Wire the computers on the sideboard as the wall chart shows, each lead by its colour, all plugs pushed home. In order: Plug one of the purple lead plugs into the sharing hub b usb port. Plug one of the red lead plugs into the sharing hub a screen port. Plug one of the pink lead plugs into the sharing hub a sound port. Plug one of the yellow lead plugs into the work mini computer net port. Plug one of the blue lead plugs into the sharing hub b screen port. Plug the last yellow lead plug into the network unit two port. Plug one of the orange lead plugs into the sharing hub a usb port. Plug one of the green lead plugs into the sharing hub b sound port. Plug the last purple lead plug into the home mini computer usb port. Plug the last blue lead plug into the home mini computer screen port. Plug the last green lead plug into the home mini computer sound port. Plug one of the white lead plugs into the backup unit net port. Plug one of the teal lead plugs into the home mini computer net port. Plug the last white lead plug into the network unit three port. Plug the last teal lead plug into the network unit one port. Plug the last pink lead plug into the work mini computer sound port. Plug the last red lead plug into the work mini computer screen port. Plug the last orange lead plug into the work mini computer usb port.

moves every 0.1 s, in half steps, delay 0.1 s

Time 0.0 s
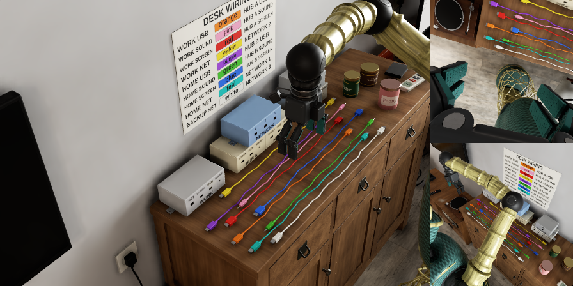C538 R542707520500600500565500576112e604672621

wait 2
R498500498500502502500
R491502498499502504500
R485504495497504505500
R480508494495506507500
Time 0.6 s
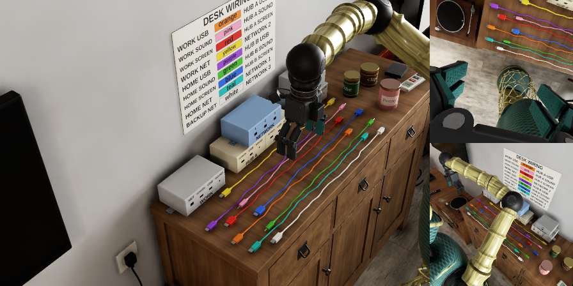C538 R541708520498600499565501576112e604672621

R474508494496508511500
R470508493495510513500
R463508490493512516500e506492499
R457510489494514518500
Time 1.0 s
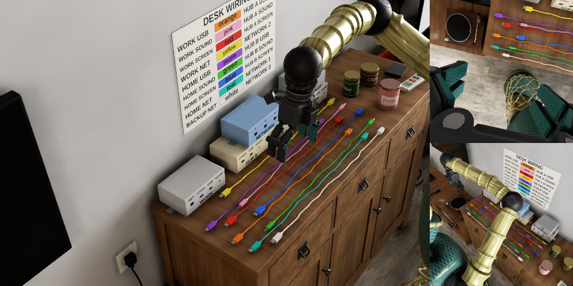C538 R535710518490599496570510571112e603673621

R453508490492514520500
R448508489491514523500e502496502
R442508491489514525500e504494501
R438506489488514527500e504494501
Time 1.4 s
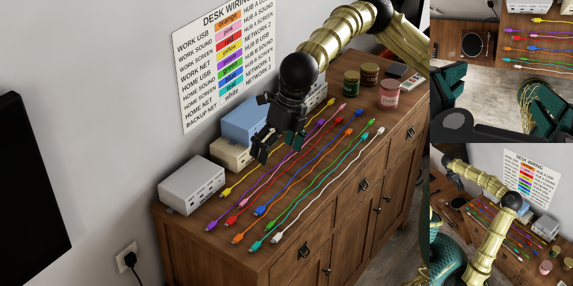C538 R524712516475596492575524562112e604671620

R436502488486512530500e504496501
R434498488484512530500e504494501
R431496487482512531500e504494501
R431492487483510533500e506494501
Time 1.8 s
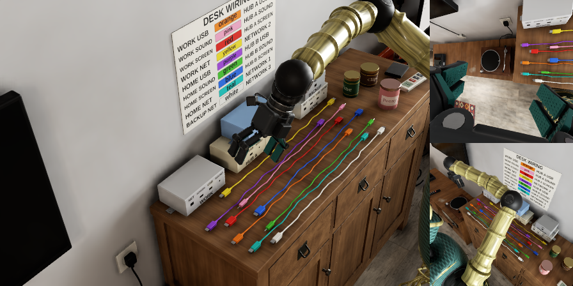C538 R510712514455588486573546551112e604670620

R433488485481506535500e506494501
R435484484479504535500e507494503
R441480483479500534500e507494503
R447480481478496532500e507494503
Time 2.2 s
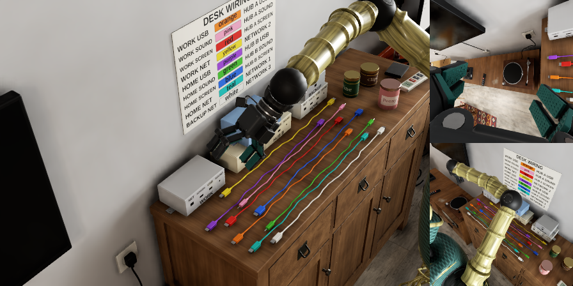C538 R495709510434572477561568539112e605669619

R452478480478494532500e507492503
R458476477478490532500e506492501
R468478475478486530500e506492501
R477480470480482527500e506494501
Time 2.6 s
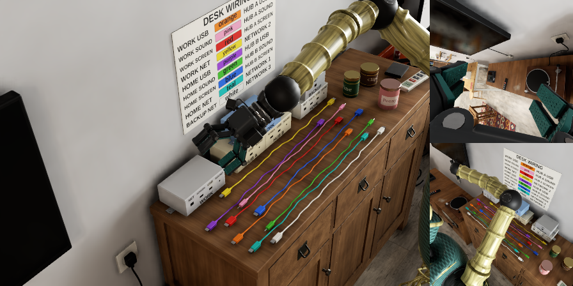C538 R485705505422551464542586530112e606667619

R489482470481476523500e506494501
R499488467482472519500e504494501
R509494467483470516500e504494501
R519502467489466513500e502496500
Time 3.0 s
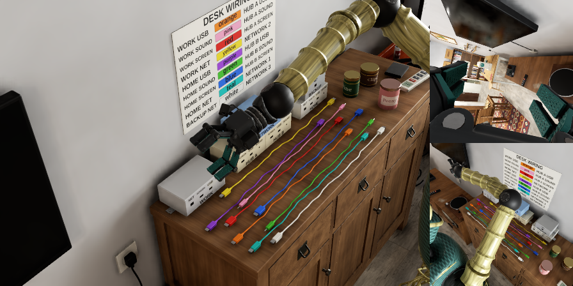C538 R483701498424532444524594523112e607665618

R527510467492462512500e502498500
R532514468498458511500e501496496
R541524466507452511500e498496490
R542528468513452513500e493500487
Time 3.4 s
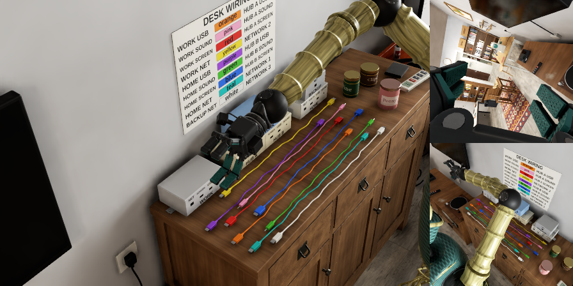C538 R489704491440524424509597524112e608664617

R539534473520454514500e490500482
R536538477524454517500e487502478
R531542485529456520500e484504477
R526546490531460520500e484506477
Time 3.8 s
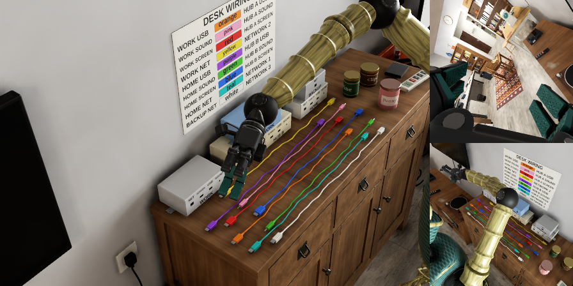C538 R497711486465532412486591538112e606664614

R522550499535462519500e484506475
R518554506537464516500e484506475
R514556515536466514500e484506475
R509558523538468512500e484506475
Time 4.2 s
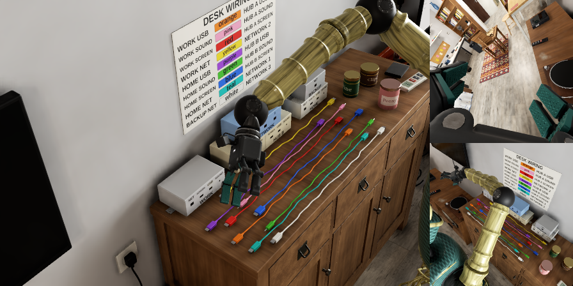C538 R502722487484551415461576553112e602666610

R505556532540470512500e484506475
R503554538539472510500e486504476
R499552541539476508500e486504474
R494546546539478508500e488504476
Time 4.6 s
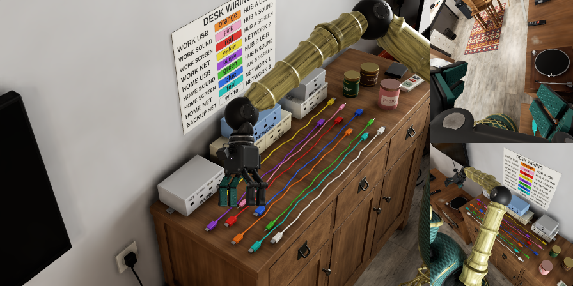C538 R503735494496572431443556561112e599668605

R491542551538480506500e489504478
R491538551538482506500e489504478
R489532552536484506500e491504477
R487526552534488505500e491504479
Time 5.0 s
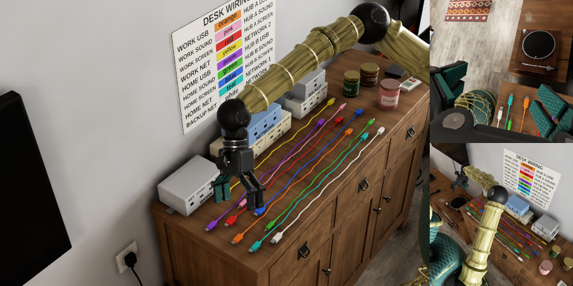C538 R501744505501588453432535564112e596669601

R485520553533490503500e491502479
R486518548531490503500e492502481
R487514544530492504500e494502483
R487508542527494502500e494502485
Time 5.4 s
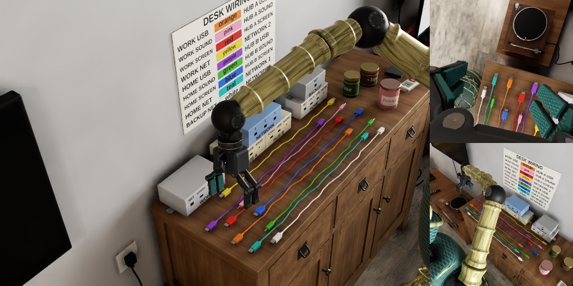C538 R498749517501597475426518564112e595670598

R488504540523496501500e495502487
R489504533519496502500e495500489
R492502528517496502500e497500488
R493500524516498500500e498500490
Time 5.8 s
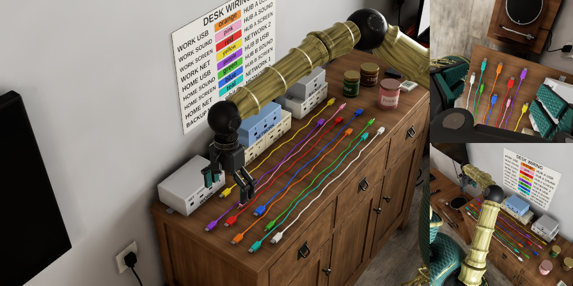C538 R495750525501600491423506564112e593671596

R494500518513498501500e496502493
R495500513509498502500e499500494
R496500511506500501500e499500496
hold
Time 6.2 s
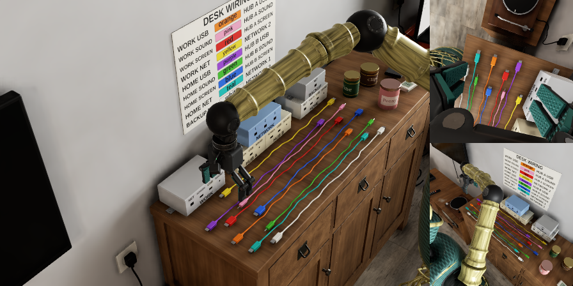C538 R494750529500600499422501563112e593671594

hold
hold
hold
R495514505
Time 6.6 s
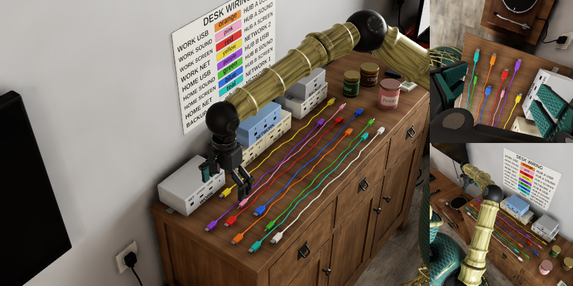C538 R494750529500600500423500563112e593671594

R486532511
R474560522500498500500
R466582530500498500460e471552509
R462592533500498500460e469560509
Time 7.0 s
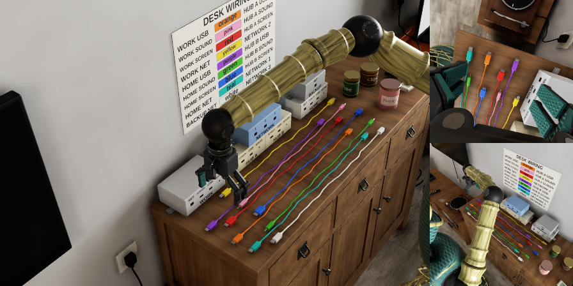C538 R490760533500600500422500563112e590675595

R462590533500500500460e471560507
R471568525500500502461e479546505
R483542514
R493518506
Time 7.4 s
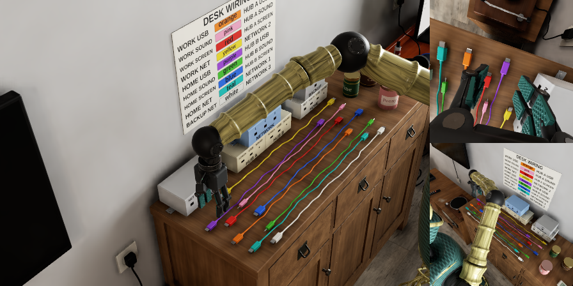C538 R482777539501600500422501562050e584688596

hold
hold
hold
hold
R501512504500500500472
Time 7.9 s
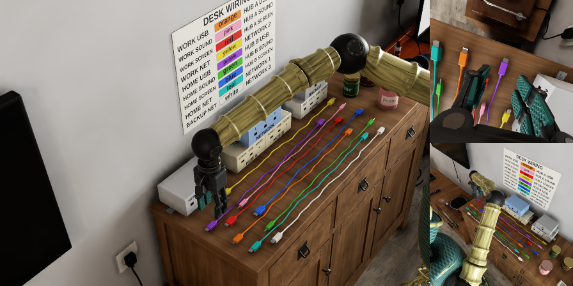C538 R482778539500600500422500562050e583689596

R503528505
R504546507500502500500
R506554509
R505550505
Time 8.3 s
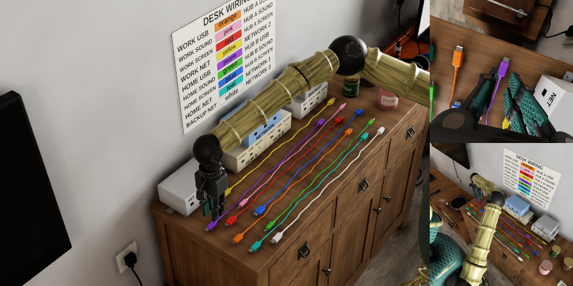C538 R482785541500600500422500563022e583691597

R503536503e494520508
R500522502
R500514500
R502508500
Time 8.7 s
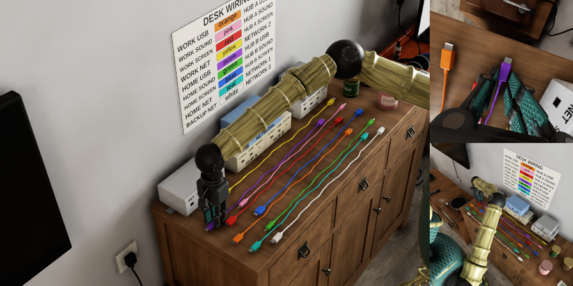C538 R483792541500600500422500563022e581695598

hold
R500500500
R500500500500500500478
hold
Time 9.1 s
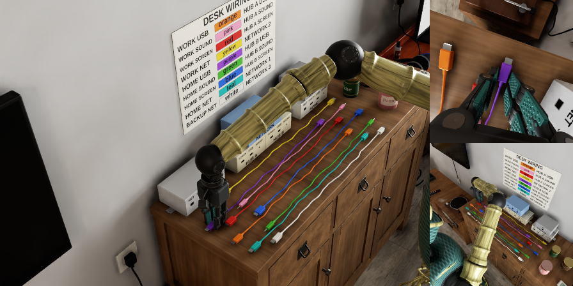C538 R483793541500600500422500563022e581695598

R500498500
hold
hold
hold
R500490500
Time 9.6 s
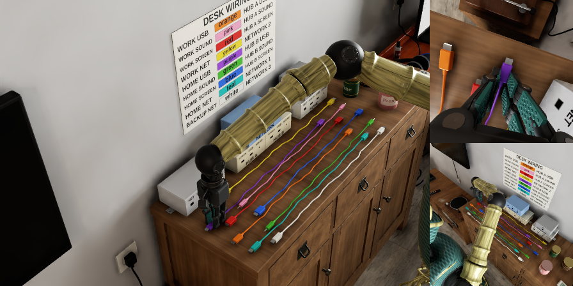C538 R483793541500600500422500563015e581695598

R502478502500504500500
R506464507500514500500
R509456512500526500500
R513454522500544500500e521460510
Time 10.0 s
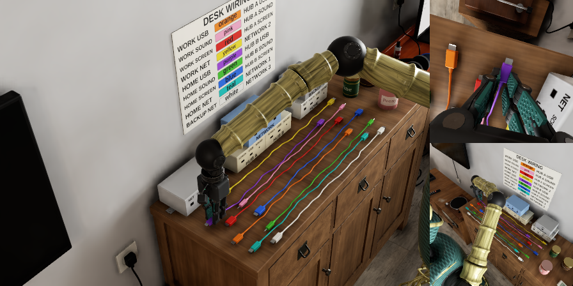C538 R484788542500600500427500569015e583692598

R519458529500560498500
R522460534498568498500
R524462535500572500500
R524462535500574500500e531446503
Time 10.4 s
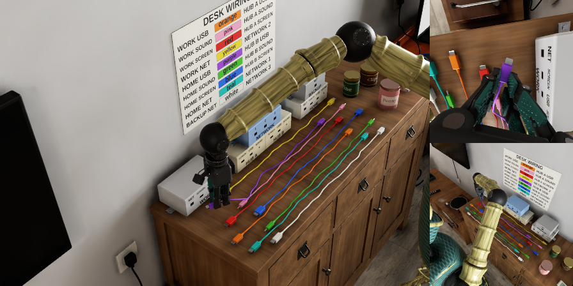C538 R488779549500600499465501594015e588682600

R524462535500574498500e532452505
R525464539500572498500
R528464541500568500500
R538470551500558500500
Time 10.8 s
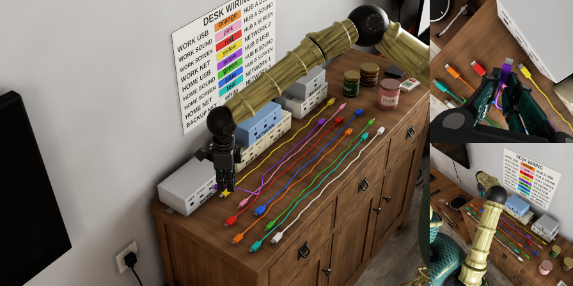C538 R493771557500600499520500598015e595670600

R552478564500544500500e550450530
R565488579500530500500e559454550
R579494593500518498500
R585498595500512498500
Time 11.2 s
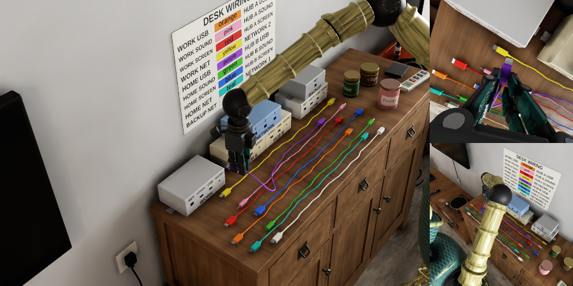C538 R506767572500600500548501588015e607658606

R586498597500510498500e574464563
R584500598500508498500e574472565
R584504598502508498500e575476561
R586512597502508498500e572480555
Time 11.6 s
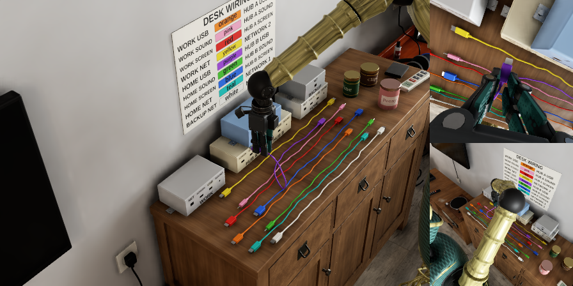C538 R525767593500600499555501584015e623650620

R583520596502508500500e568486554
R581530594502508498500
R579538595500508498500
R572542590500508500500e550504548
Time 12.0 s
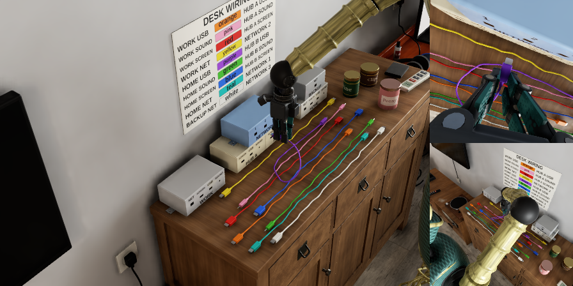C538 R543773614500600499560500580015e639647632

R560542583502508500500e539510544
R534542566
R511538549502504498500
R495528530502502500500
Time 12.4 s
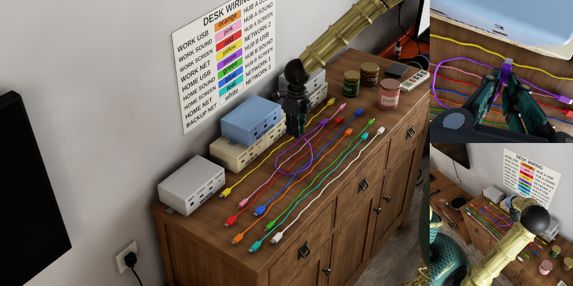C538 R553782631500600499564501577015e647649642

R489518515
R493508506
hold
hold
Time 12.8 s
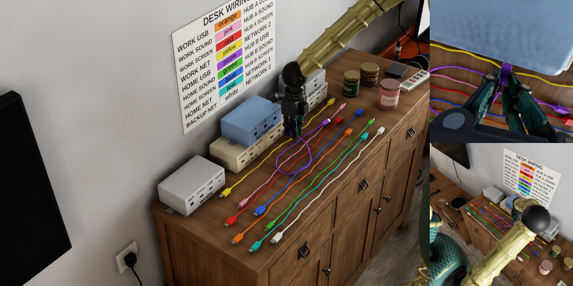C538 R552785634500600500564500576015e645652643

hold
hold
hold
R493500495
R487502495498502498500
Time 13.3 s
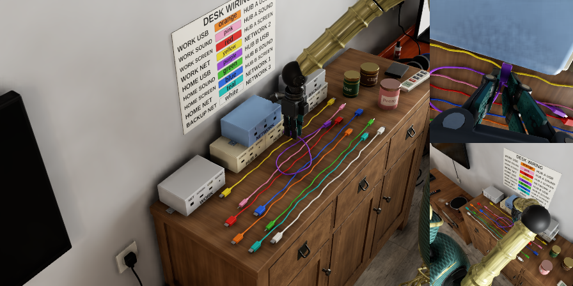C538 R552785634500600500564500576015e645652643

R487502497
R490502502
R490500509
R486498511
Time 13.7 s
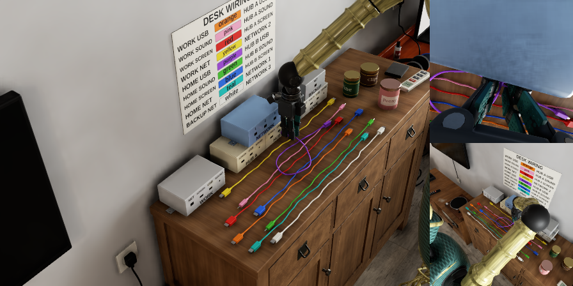C538 R549786634501600499565500576015e643653643

R483498514
R483498514
hold
hold
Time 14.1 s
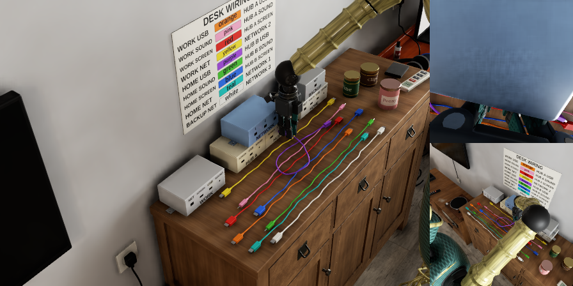C538 R547786635502600498565500576015e641655644

R495498503
R500498500503500503510e506498501
Re506498501
R500498500
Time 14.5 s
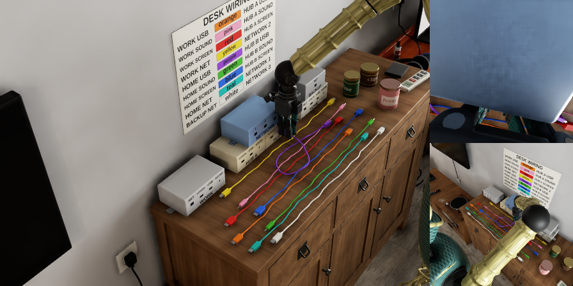C538 R547786635501600498565500576015e642655645

hold
R502498498
R502490498
R505480495500500498500
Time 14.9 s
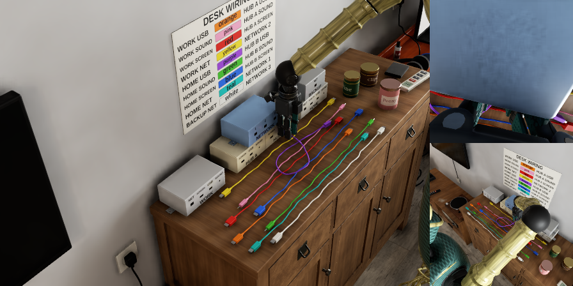C538 R547785635501600499565500576025e642655644

R518468490500506498500
R530462487500514500500
R542466495500528502500
R548476505500546502500e539460475
